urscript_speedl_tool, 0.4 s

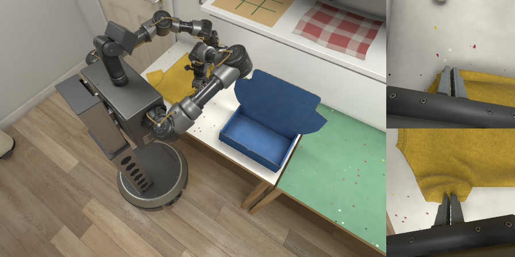R 21 969 830, -4 100 1, 38 1 92, 4. L 146 1008 1055, 28 94 -22, -62 0 -79, 4. Base. Camera 1060, -1 86 51, 100 1 0

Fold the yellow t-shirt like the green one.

speedl(in_tool([0.089, 0.023, -0.040, 0.00, 0.06, 0.34]), a=5) # right
rq_move(240) # right
speedl(in_tool([-0.031, 0.005, -0.035, 0.00, 0.11, 0.00]), a=5) # left
rq_move(240) # left
set_base([0.000, 0.000, 0.000])
